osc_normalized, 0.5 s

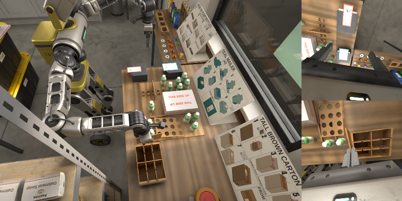R 428 -506 186, 25 5 -97, 18 -98 0, 2. L 455 97 294, 0 0 -100, 0 100 0, 110. Base. Camera 388 -794 948, 7 54 -84, 100 -7 4

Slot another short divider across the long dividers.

[-0.027, -0.252, -0.227, -0.003, -0.007, -0.148, 1.00, 0.000, 0.000, 0.000, 0.000, 0.000, 0.000, -1.00, 0.000, 0.000, 0.000]
